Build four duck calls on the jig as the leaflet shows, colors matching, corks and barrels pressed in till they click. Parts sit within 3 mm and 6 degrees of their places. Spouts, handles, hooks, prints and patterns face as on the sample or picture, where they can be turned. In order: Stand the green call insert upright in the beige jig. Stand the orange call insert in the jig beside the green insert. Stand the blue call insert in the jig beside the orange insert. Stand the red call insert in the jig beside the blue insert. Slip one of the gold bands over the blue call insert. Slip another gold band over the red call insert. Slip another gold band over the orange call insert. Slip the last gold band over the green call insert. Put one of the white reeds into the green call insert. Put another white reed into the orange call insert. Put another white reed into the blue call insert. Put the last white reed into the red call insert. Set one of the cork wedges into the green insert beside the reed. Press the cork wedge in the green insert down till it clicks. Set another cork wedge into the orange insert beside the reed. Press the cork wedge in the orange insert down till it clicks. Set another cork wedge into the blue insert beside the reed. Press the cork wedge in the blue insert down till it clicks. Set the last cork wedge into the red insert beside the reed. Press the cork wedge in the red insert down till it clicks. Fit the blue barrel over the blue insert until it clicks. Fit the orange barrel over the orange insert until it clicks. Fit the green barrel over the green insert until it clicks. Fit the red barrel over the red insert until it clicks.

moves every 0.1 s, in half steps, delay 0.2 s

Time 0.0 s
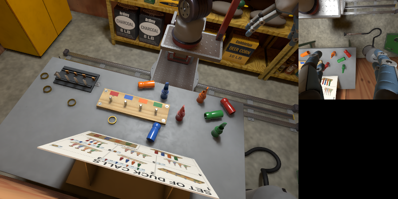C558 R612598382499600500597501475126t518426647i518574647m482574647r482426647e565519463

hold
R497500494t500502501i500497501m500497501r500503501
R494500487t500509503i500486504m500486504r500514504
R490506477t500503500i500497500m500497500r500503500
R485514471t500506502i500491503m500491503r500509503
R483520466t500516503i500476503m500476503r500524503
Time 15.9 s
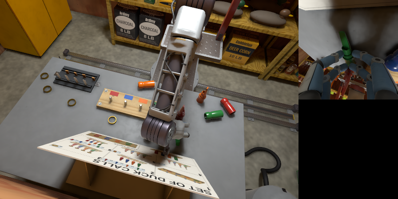C558 R540672324542582539410532529019t518483645i518517645m482508642r482492642e537572378

Rr500496502
hold
R500492500t500501500i500499500m500504501r500497501
R499478501m500503501r500497501
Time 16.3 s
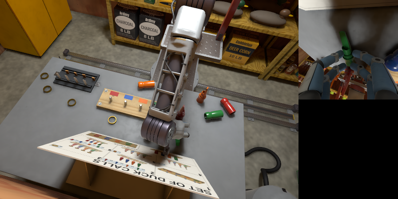C558 R540672324542582539410532529020t518482646i518518646m482512644r482487645e537572378

R494456508487498501500
R485436519466496501500t500498501i500501501m500504502r500496501
R474432534445494501500
R465448542429494504500m500503501
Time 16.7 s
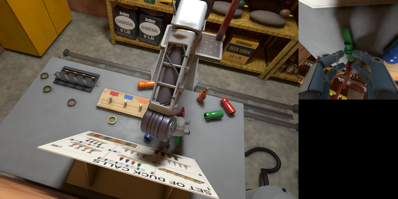C558 R539666324542584534410534526019t518483646i518517646m482515645r482484646e537568380

R462468545423492507500
R464482543424492508500
R467494541433492509500
R471498537441494509500
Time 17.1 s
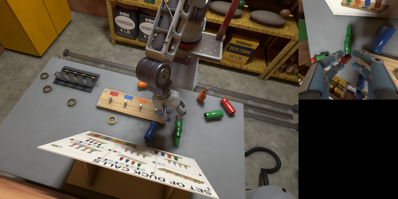C558 R532656331538592490408538502022t518481647i518519647m482519647r482481646e538542404

R474502528448494511500
R477502526453496510500
R477502526456496510500
R477504526456496510500
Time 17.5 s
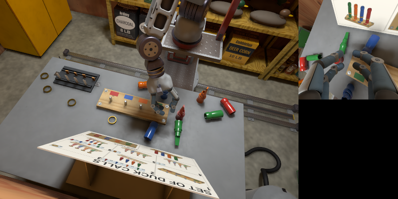C558 R526656338533583454406529484022t518481647i518519647m482519647r482481646e538533420

R479504524454496512500
R476506524451498514500
R474508525452500516500
R478510520461500513500
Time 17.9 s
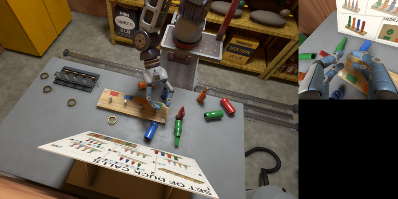C558 R522656343529566431404515474022t518481647i518519647m482519647r482481646e533532425

R485512513474500510500
R493508507486500505500
hold
hold
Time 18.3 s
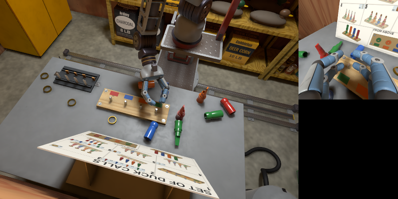C558 R518658346524549416404500473022t518481647i518519647m482519647r482481646e524537422

hold
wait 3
R504490496510500499500
R509482492520500498500t500499500i500501500m500501500r500499500
R515480487534498499500
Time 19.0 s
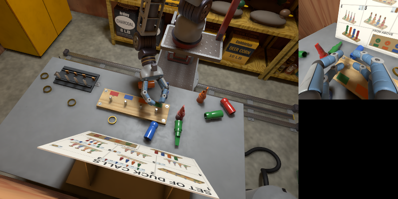C558 R518658346524548416404500473022t518481647i518519647m482519647r482481646e523537422

R517486483545498500500
R517488483548500500500t500499500i500501500m500501500r500499500
R514492482545502500500
R514496482543502500500t500499500i500501500m500501500r500499500
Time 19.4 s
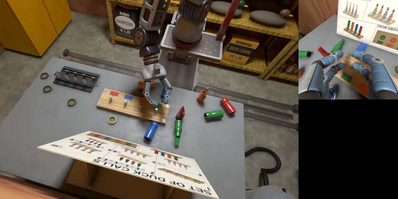C558 R520655344525566429404507472023t518480647i518519647m482520647r482480646e534531427

R514498482541502501500r500499500
R514500482543502500500t500499500i500502500m500501500r500499500
R517500483544502501500m500501500r500499500
R521502479551502500500t500498500i500502500m500502500r500498500
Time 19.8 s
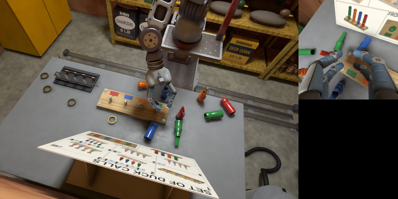C558 R523654341524585453404515477025t518479647i518520647m482521647r482479647e540530425

R526502472561502499500
R530506462571506496500t500498500i500502500m500502500r500498500
R541506453580510493500t500498500i500502500m500503500r500497500
R548514449578512492500r500498500
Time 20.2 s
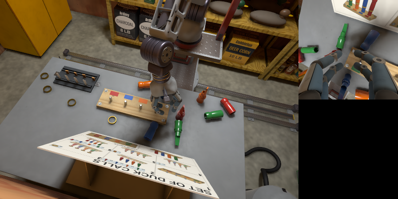C558 R528654337525596486404522484029t518478647i518522647m482522647r482478647e542535414

R550530450569512490500t500497500i500503500m500503500r500497500
R540540461552512489500
R524542476530508492500
R509530492
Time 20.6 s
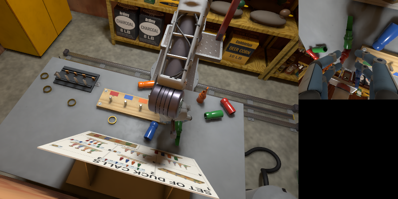C558 R537657328530589535405530506033t518475647i518525647m482525647r482475647e541557387

hold
R501504499
hold
hold
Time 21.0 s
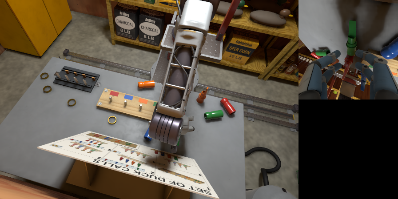C558 R540664325535582546406532514037t518474647i518526647m482526647r482474647e540569379

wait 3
R500508500
R499520499
R499534499501500499500
R499538499
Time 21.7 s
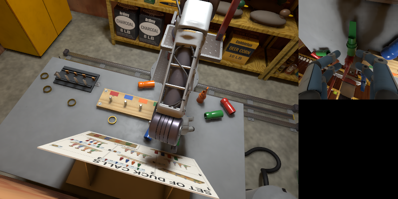C558 R540664325535582545406532514037t518474647i518526647m482526647r482474647e540569379

R500534500
R500522500
hold
hold
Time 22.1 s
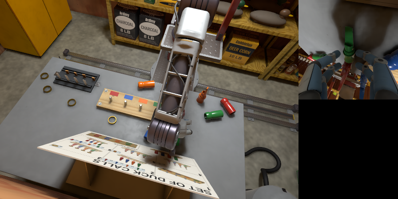C558 R540671325535582546407533514037t518474647i518526647m482526647r482474647e539573376

R500500500t500503500i500497500m500497500r500502500
Rt500506500i500494500m500494500r500505500
Rt500506500r500505500
Rt500505500i500495500m500495500r500505500
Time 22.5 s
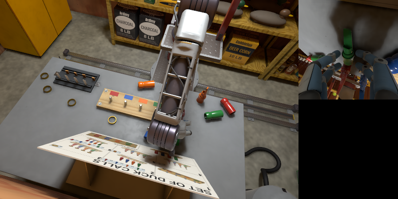C558 R540673325535582546407533514036t518474647i518526647m482526647r482474647e539574376

Rt500503499i500495499m500496499r500503499
Rt500506498i500491497m500493498r500507498
Rt500504498i500494497m500496498r500503498
Rt500505499i500493498m500497499r500503500
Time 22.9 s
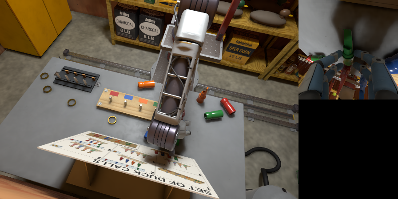C558 R540673325535582546406533514026t518479647i518522647m482519647r482480646e539574376

Rr500501500
Ri500493498m500498500r500502500
Rm500499500r500501500
R500498500i500493498
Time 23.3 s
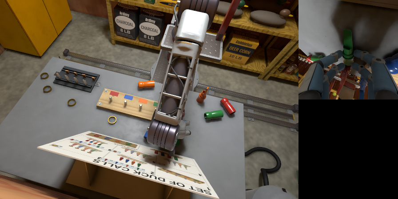C558 R540673325535582546406533514025t518480647i518521647m482515645r482483645e539574376

R500486500
R499468501496500501500i500494498m500501500r500499500
R489446512479498500500t500504499i500495499m500502501
R480432526460498501500t500503499i500496499r500498501
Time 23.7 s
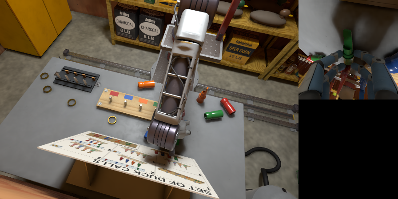C558 R540672325535582546406533514025t518480647i518521647m482514645r482484645e539573376

R470436538442498501500m500502501r500498501
R464456543428498503500t500502499i500496499m500502500r500498500
R459474547420498504500r500498500
R461488546422498505500
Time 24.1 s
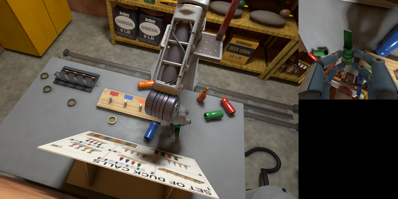C558 R537660329535591523406535504025t518480647i518521647m482516646r482483646e540553392

R465498542435498505500t500504499i500495499m500499500r500501500
R471500534447498507500t500506498i500491498m500495499r500505499
R476504527454498506500t500507498i500490497
R479504524457498506500t500504499i500493498m500499500r500501500
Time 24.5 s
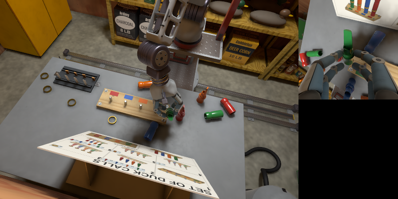C558 R529656337532591473405529485026t518480647i518521647m482517646r482481646e539534416

R479504524457500506500
R479504524457500506500i500494498
R476506524456500507500i500495498m500502500r500498500
R476508524453500510500t500503499i500496499m500502500r500498500
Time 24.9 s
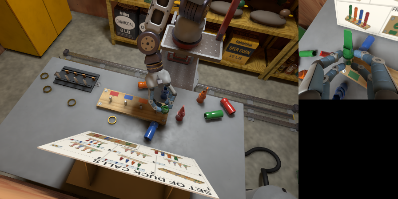C558 R524657342528579446404518477025t518480647i518521647m482514645r482485645e537531424

R477510523456500510500m500503500r500497500
R481512517466500507500t500502499i500497499
R487512509477500504500m500502501
Rt500504499i500493498m500498500r500502500
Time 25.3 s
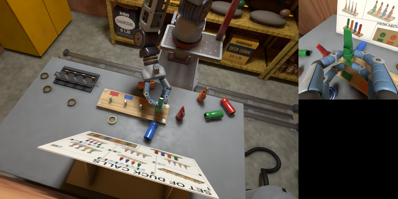C558 R519658346524559423404505473025t518480647i518521647m482516645r482482646e529534425

Rr500503500
Rt500505499i500492498m500496499
R500500500i500493498m500498499
hold
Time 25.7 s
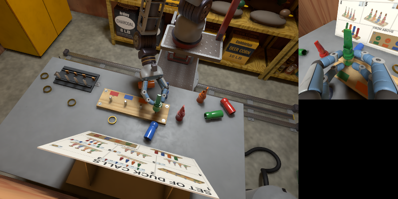C558 R517659347523551417404500473025t518480647i518521647m482516646r482483646e524537422

hold
Rt500504499i500494499m500501501r500499500
Rt500503499i500495499m500502501r500498500
Ri500496499m500503501
Rt500502499
Ri500496499r500498501
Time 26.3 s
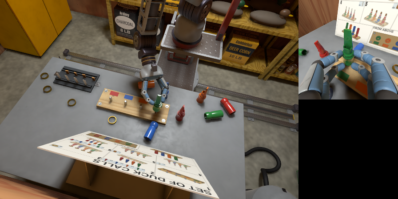C558 R517659347523552418404500473025t518480647i518521647m482515646r482483646e524537422

R500504500i500497499
R499514501496498498500i500496499
R499526501496496498500t500503499r500501500
R499538501i500495498m500499500
R500538500
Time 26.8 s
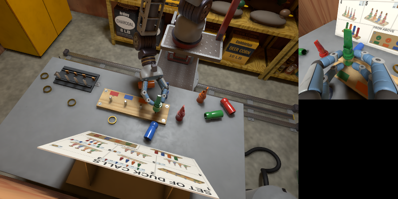C558 R517660348524551417404501472025t518480647i518521647m482517646r482481646e522538421

R500532500
R500520500t500502500i500498500
Rt500501500i500500501m500501500
Rt500499500i500501500r500499500
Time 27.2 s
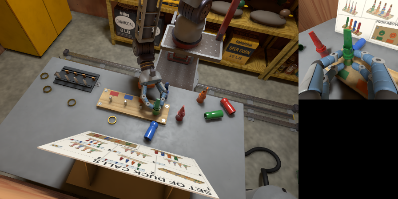C558 R517668348525550417404501471025t518480647i518521647m482516646r482482646e517544416

Rm500502500r500498500
Rt500498500i500501500m500502500
Rm500502500r500498500
Rt500496500i500505500m500505500r500495500
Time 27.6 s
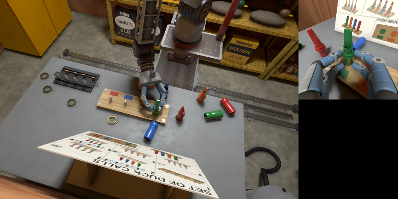C558 R517669348525550417404501471028t518479647i518522647m482517646r482481646e516544415

Rt500495499m500508500r500494500
Rr500494500
Ri500501499
hold
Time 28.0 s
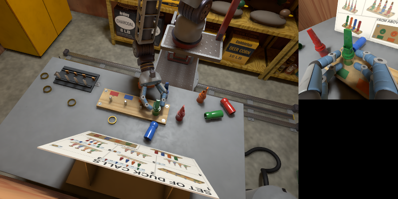C558 R517669348525550417404501471036t518474647i518526647m482523646r482476646e516544415

hold
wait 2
R500484500
R503464500
R508430503501500501500
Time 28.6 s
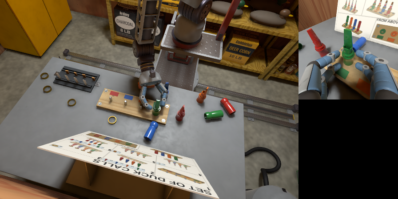C558 R517668348525550417404501471038t518473646i518526646m482526646r482473646e516544416

R515406505507498505500
R533394513516496509500
R551402519527494516500
R567426524533492519500
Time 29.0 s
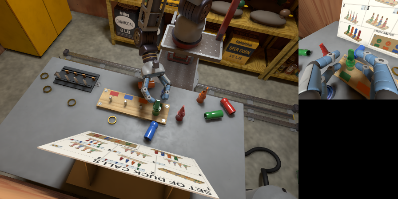C558 R520653348525553419404499470038t518473646i518526646m482526646r482473646e527534425

R572456524537490521500
R571478522537490521500m500501500
R565492522534490520500
R561504520534490518500
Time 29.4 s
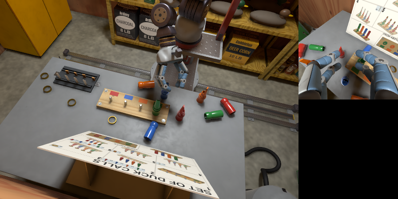C558 R533640354520574436407494464038t518473646i518527646m482526646r482473646e551522446

R560512519533490516500
R561516520533490516500
R565518522536490513500
R569520524540488515500i500501500
